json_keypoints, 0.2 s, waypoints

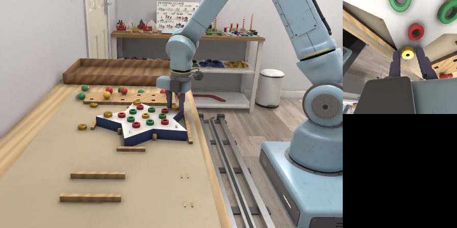R 432 -190 823, 0 0 -100, 86 -51 0, 31. Base. Camera 497 737 1181, -4 -92 -38, -100 3 3
{"arm": {"points": [432.3, -189.9, 943.2, 409.9, -177.4, 823.2, 454.1, -203.4, 823.2]}, "base": [0.0, 0.0, 0.000]}

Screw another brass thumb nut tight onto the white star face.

{"arm": {"points": [432.6, -196.9, 943.2, 406.8, -193.0, 823.4, 457.5, -200.1, 823.1]}}
